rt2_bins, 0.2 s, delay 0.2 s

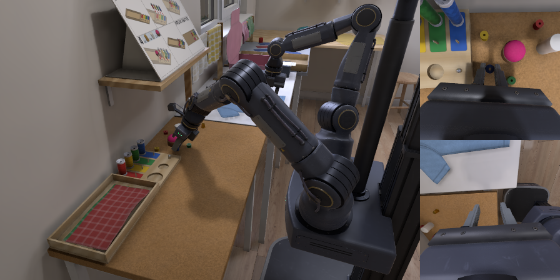R 344 -324 892, 9 1 -100, -99 -9 -9, 46. L 617 3 789, 49 -2 -87, -4 -100 0, 20. Base. Camera 104 907 1405, 33 -80 -50, -93 -37 -1

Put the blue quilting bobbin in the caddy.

0 128 128 128 128 128 128 149 132 135 136 128 128 131 215 128 128 128
